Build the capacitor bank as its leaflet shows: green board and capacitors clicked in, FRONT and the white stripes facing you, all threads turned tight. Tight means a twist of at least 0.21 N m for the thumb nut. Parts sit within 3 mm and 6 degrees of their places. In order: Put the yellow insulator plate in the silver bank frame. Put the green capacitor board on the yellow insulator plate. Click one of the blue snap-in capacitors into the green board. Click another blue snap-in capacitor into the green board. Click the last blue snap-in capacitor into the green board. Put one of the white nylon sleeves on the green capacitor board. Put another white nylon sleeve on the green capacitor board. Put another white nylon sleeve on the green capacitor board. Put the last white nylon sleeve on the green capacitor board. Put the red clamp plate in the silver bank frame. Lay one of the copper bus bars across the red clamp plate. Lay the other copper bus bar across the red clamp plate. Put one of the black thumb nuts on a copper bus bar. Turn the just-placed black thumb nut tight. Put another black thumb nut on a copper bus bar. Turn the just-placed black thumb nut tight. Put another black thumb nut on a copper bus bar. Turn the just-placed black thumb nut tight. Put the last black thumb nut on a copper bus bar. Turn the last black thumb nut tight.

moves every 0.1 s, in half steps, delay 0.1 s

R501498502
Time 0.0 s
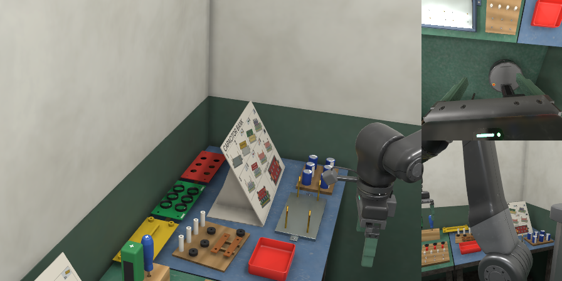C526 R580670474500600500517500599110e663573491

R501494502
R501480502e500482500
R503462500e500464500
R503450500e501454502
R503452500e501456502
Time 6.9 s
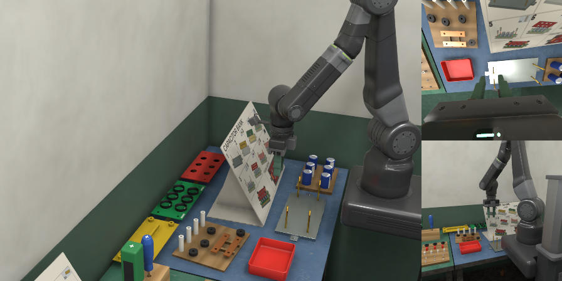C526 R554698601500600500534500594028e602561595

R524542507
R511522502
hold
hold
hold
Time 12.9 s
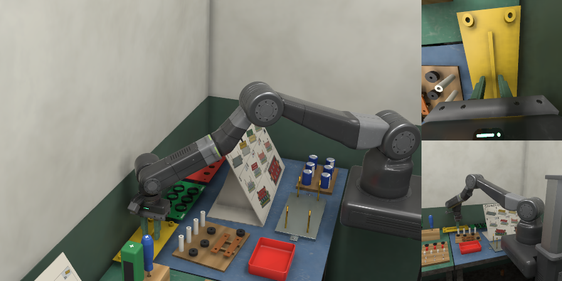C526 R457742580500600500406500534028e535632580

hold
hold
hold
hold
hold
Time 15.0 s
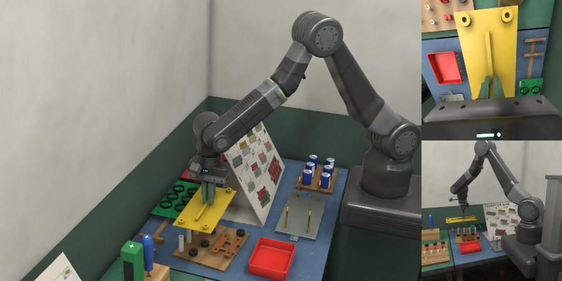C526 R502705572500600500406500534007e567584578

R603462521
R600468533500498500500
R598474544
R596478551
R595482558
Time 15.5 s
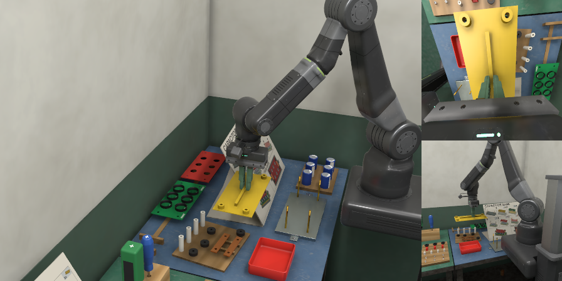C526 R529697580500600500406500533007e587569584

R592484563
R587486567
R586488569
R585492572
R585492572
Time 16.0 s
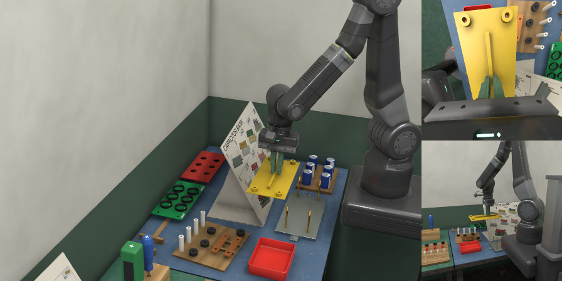C526 R552693597500600499406500533007e605560594

R581492573
R580494576
R576496577
R569496571
R554498557
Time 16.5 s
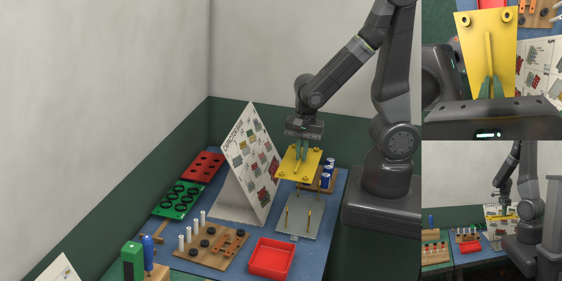C526 R574692616500600499406500533007e621556601

R537498540
R518498521
hold
hold
hold
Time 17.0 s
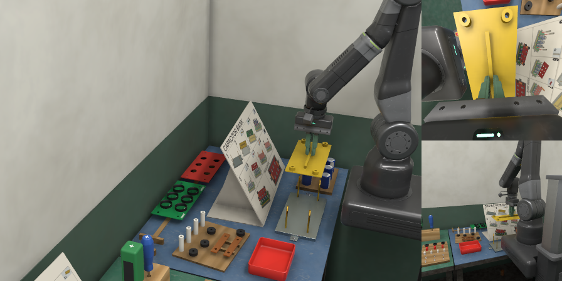C526 R581692623500600500406500533007e627556603

hold
hold
R497502499
R496502499
hold
hold
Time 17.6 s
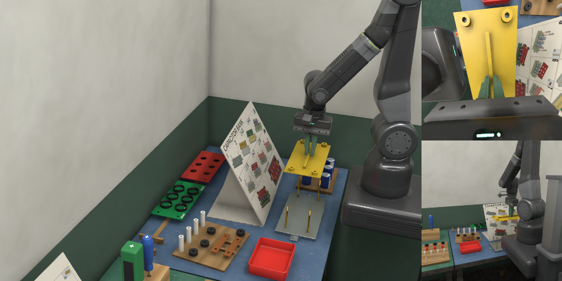C526 R580692623500600500406500533007e626556603

hold
R502502499
R502512499e502514499
R500528500e502530499
R500542500e498542501
R500550500e487544500
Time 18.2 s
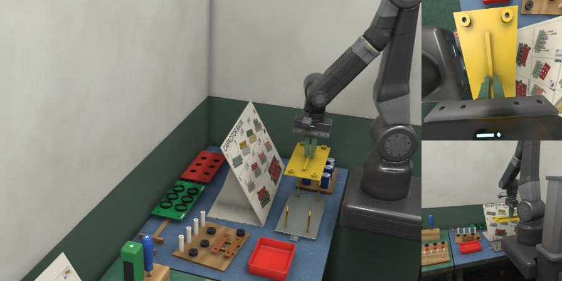C526 R580696623500600500406500533007e625559603

R500548500e492542501
R500544500e496542501
R500540500e502542499
R500540500e500542500
R500538500e502542499
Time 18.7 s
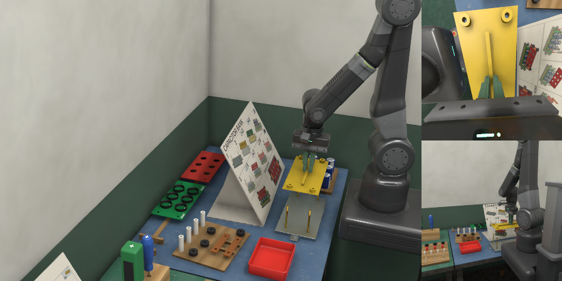C526 R580708623500600500406500533007e623570603

R500538500e504540499
R500540500e502542499
R500538500e506542500
R502530499e518540498
R502514499e518526498
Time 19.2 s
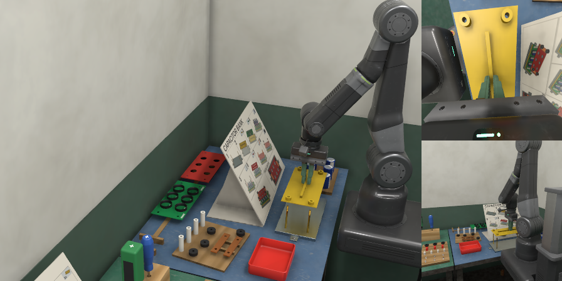C526 R580719623500600500406500533007e623581603

Re508510499
hold
hold
hold
R501506502
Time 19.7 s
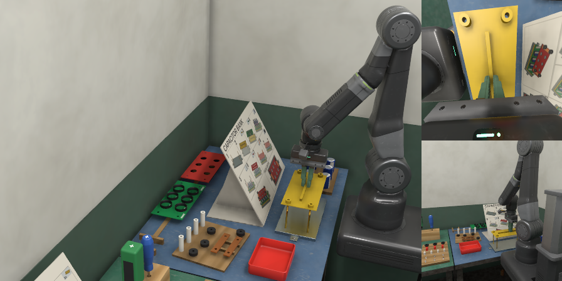C526 R580721623500600500406500533007e626585603

R501512502
R501514502
R500514500
R500516500
R500522500
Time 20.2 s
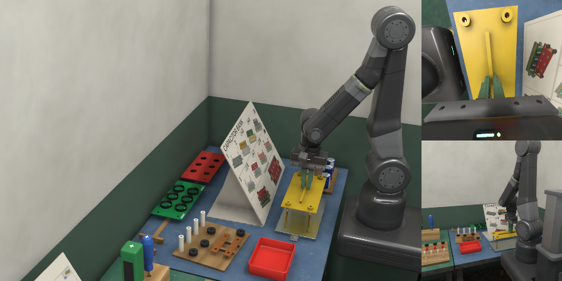C526 R580723624500600500406500533007e622585603

R500530500
R500536500
R500542500
R500546500
R496500501
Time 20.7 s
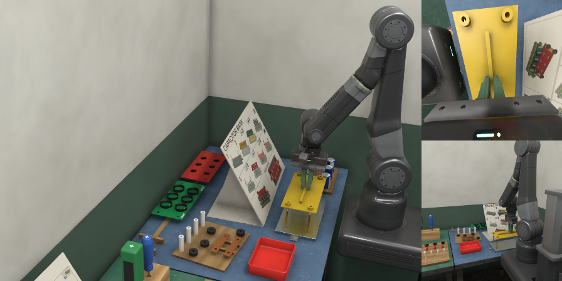C526 R580724624500600500406500533008e620585603

hold
hold
hold
hold
R502492499
R503484497500502500500
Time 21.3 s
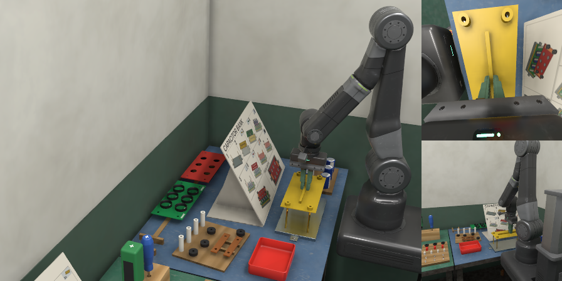C526 R580724624500600500406500533007e621585603

R501484497
hold
hold
R500500500
hold
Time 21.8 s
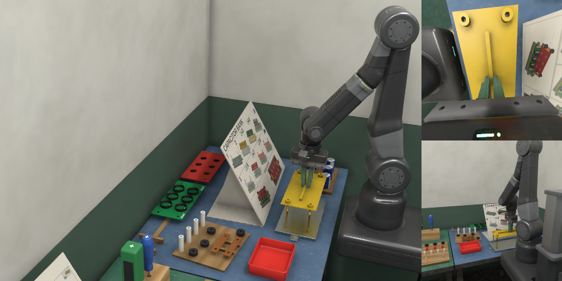C526 R580722623500600500406500534007e625585603

R500506500
R500512500
R500514500
R500514500
R500516500
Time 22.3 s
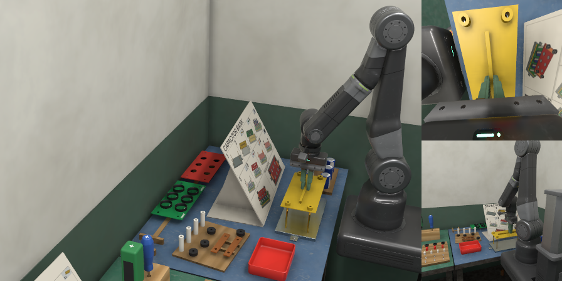C526 R580724623500600500406500534007e621585603

R503520501
R501520502
R501518502
R501516502
R501512502
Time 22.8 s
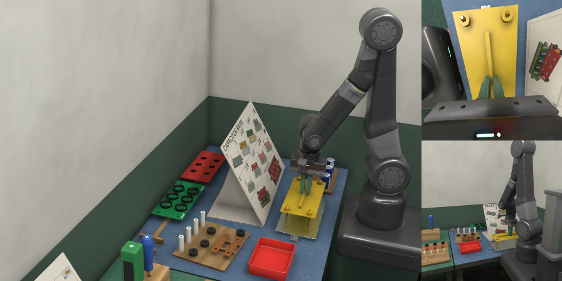C526 R580729623500600500406500534007e614586604

R501508502
hold
hold
hold
R501514502
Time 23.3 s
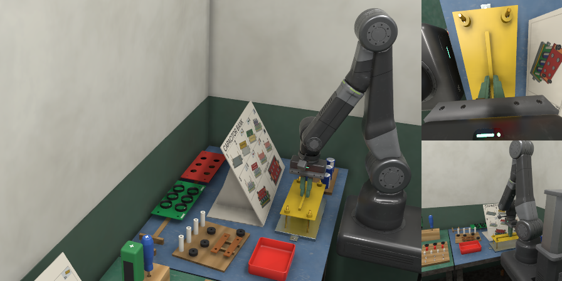C526 R580730623500600499406500534007e611587604

R501528502
R501542502
R501546502
R501544502
R501538502
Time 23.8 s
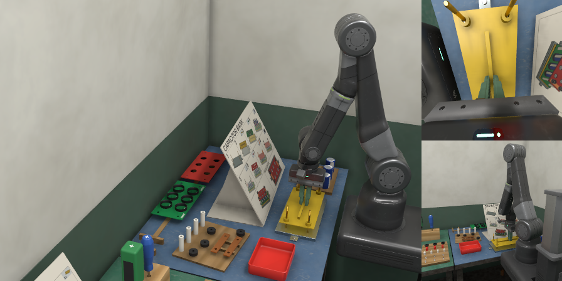C526 R580740623500600500406500534007e598591606

R501526502
R501516502
hold
R501504502500500500515
hold
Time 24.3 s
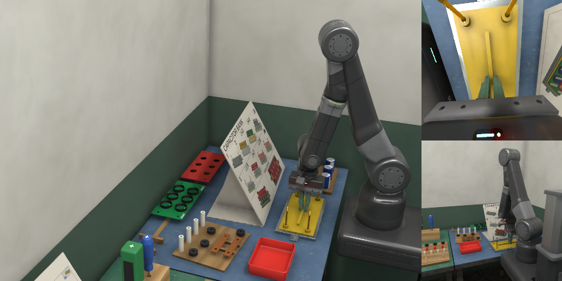C526 R580745623500600500406500534007e588595606

hold
hold
hold
hold
R499480498
R496456495500500500521
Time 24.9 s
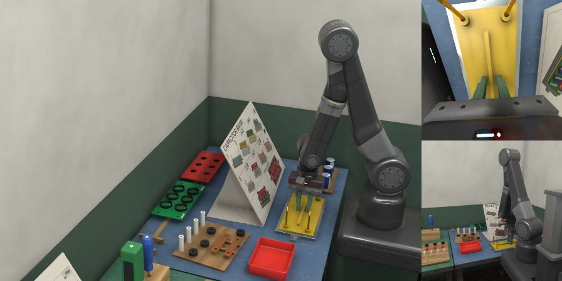C526 R580744623500600500406500534022e587595607

R479434484
R460424470
R440426457
R431432454
R422442453
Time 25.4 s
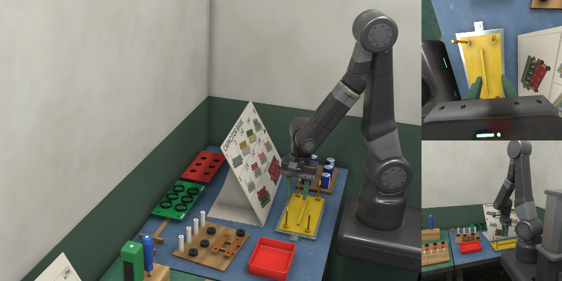C526 R570727616500600500406500534043e610587602

R418448453
R415456451
R411460453
R408464454
R406468457
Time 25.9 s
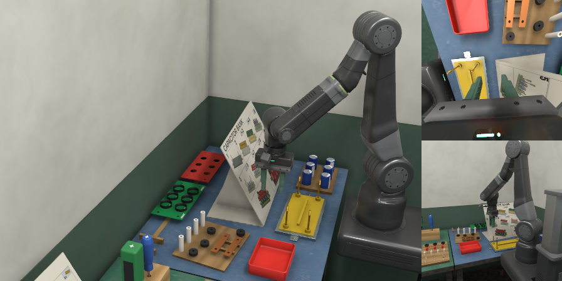C526 R547714604500600500406500534043e610587598

R406472461
R403476464
R399478472
R397480479
R396484494
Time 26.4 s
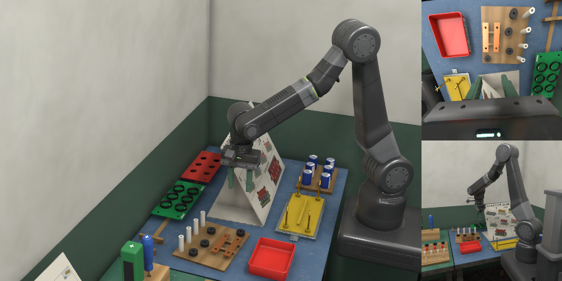C526 R521707595500600500406500534043e596592594

R396490511
R400498529
R405506542
R416518557501500502500
R429530569
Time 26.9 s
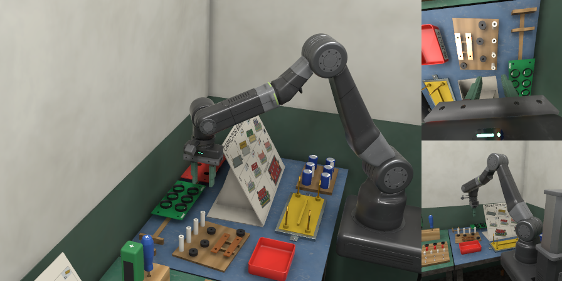C526 R493707601501600500406501534043e576602594

R448542580
R462550583
R471556587
R477560585
R482564581
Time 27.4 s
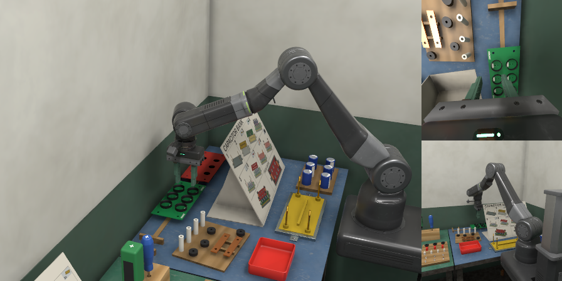C526 R481720622500600500406500534043e561614603

R487564570
R494554549
R499540526
R499522509
hold
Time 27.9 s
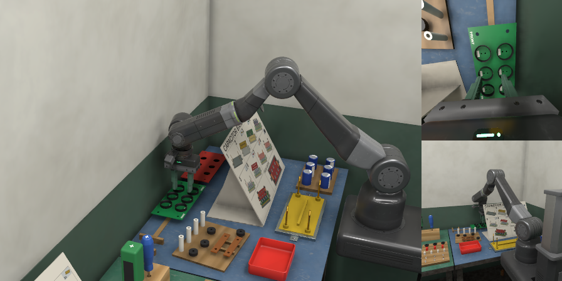C526 R478734635500600500406500534043e552624611

hold
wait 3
R504496501
hold
hold
hold
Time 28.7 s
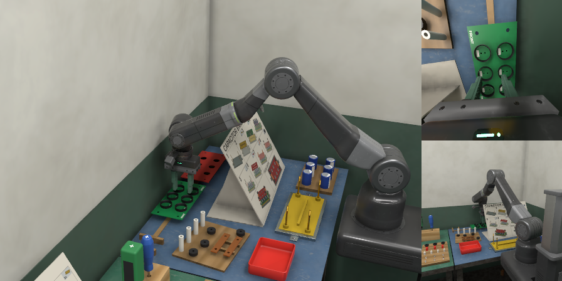C526 R478734636500600500406500534043e552624611

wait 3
R496512501
R492526501
R492534503
R498532501
R500522500
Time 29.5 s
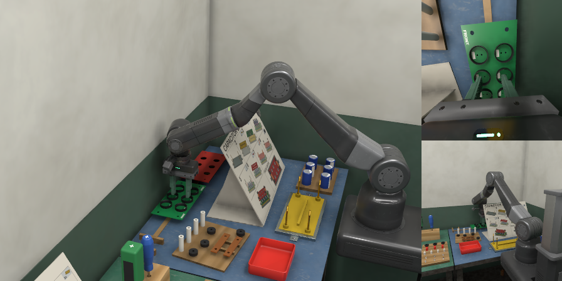C526 R477740636500600500406500534043e550627611

R502512499
R503504501
R503500501
hold
R502498499500500500460
R502498499500500500460
R502498499500500500460
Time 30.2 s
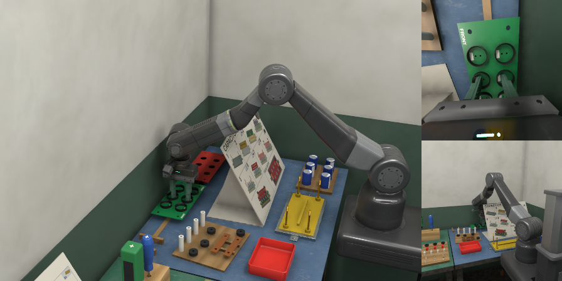C526 R477743636500600500406500534043e548629612

hold
R503498501500500500461
hold
hold
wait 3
R500482500
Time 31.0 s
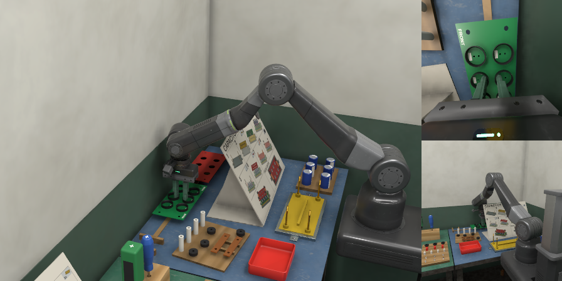C526 R477742636500600500406500534022e548629612

R502462499
R504434501
R509412501
R511396500
R513390500
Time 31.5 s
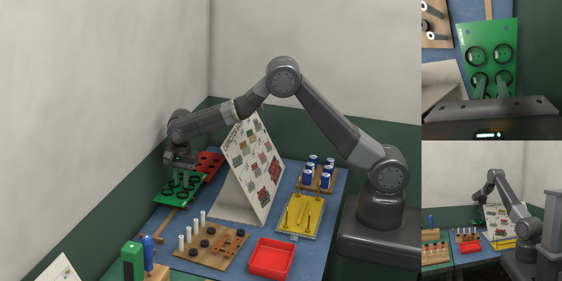C526 R478727636500600500406500534022e553623611

R515388501
R520390502
R523390500
R527390497
R535392496
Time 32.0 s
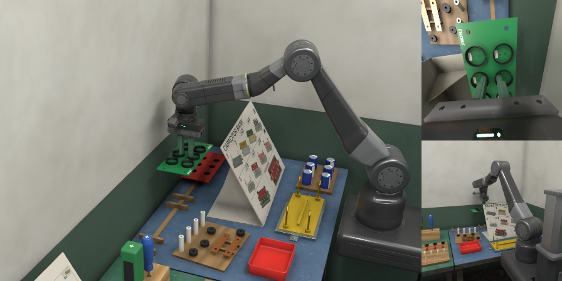C526 R482698636500600500406500534022e565611610

R543398495
R553404494
R567412491
R583428488
R595446486
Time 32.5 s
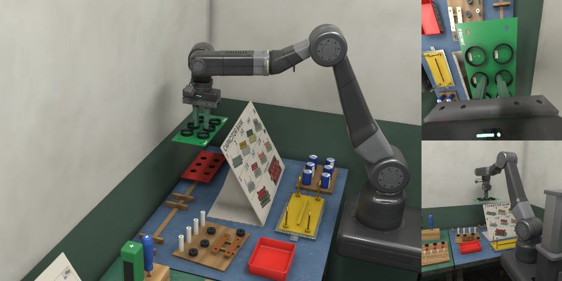C526 R496673634500600500406500534022e581599608

R602470483
R606492482
R608512481
R607524479
R603534481
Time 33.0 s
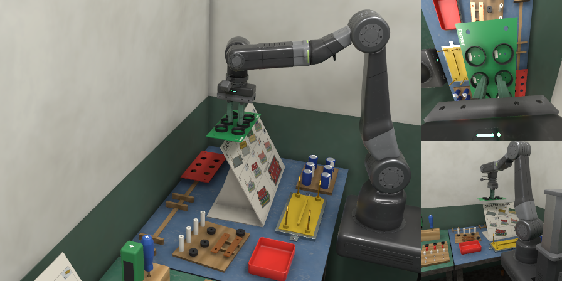C526 R523670629500600500406500534022e607588605

R600542482
R598548483
R596554483
R592558485
R588562484
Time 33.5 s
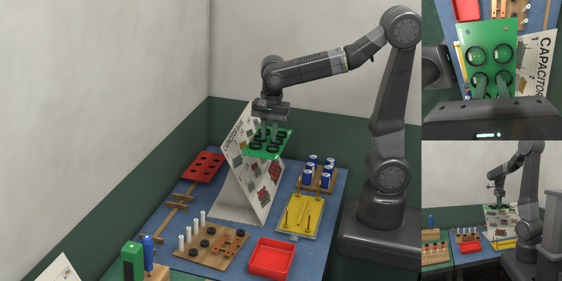C526 R549683624500600500406500534022e628584603

R586566485
R582570486
R576576488
R568582489
R556588491
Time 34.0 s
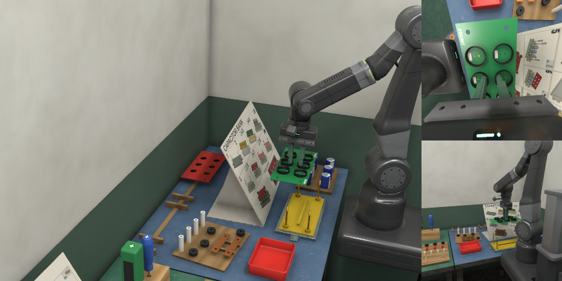C526 R571702621500600500406500534022e639584602

R544586493
R528572494
R512550498
R504526499
hold
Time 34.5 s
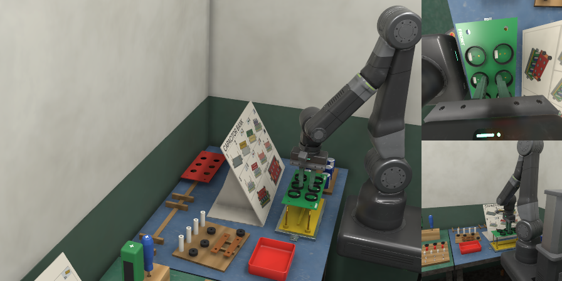C526 R579721619500600500406500534022e627584602

R500498500
hold
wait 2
R498500501
hold
hold
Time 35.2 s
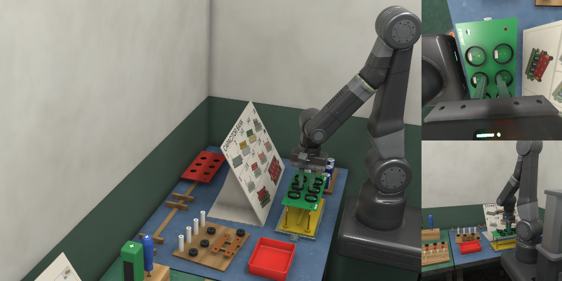C526 R579721619500600500406500534022e625585602

hold
R500504500
R500510500
R500514500
R501514502
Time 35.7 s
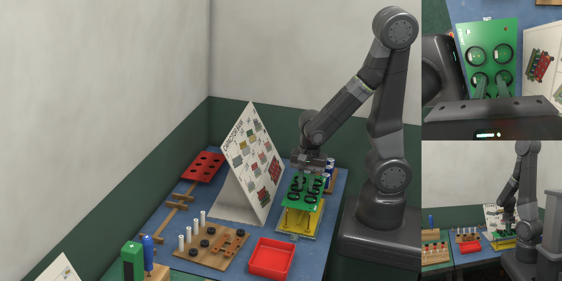C526 R579723619500600500406500534022e623585602

R501516502
R500518500
R500518500
R502516499
R502514499
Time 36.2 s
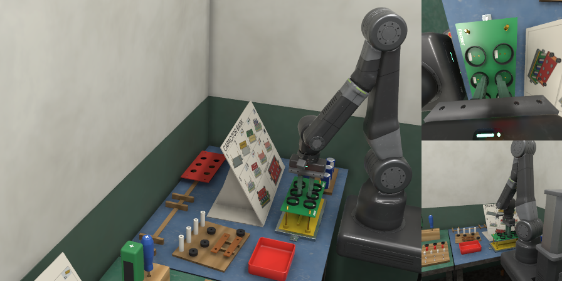C526 R579728619500600500406500534022e616586602

R500512500
R500508500
hold
hold
hold
R500518500
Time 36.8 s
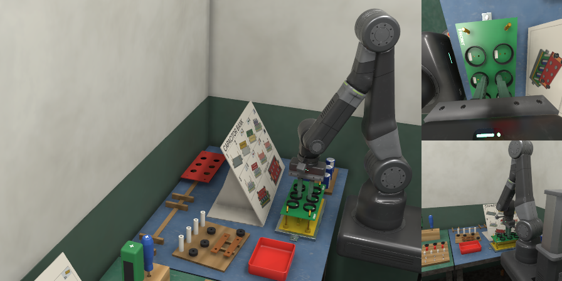C526 R579730619500600500406500534022e612587602

R500536500
R500546500
R500546500
R500534500
R500522500
